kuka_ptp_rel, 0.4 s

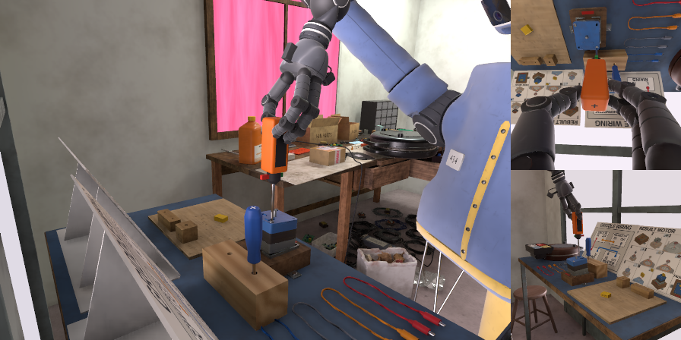R joints 140 26 -100 127 -66 17 80, 601 40 318, 41 19 -89, -44 90 -1, 36, tips 0 -31 176, 15 27 178, -15 28 178. Torso joints 519. Base. Camera 686 665 401, -6 -96 -26, -100 7 0

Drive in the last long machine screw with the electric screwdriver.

PTP_REL {A1 -0.08, A2 0.29, A3 0.05, A4 -0.09, A5 0.13, A6 0.18, A7 -0.94}
GRIP(20.8)
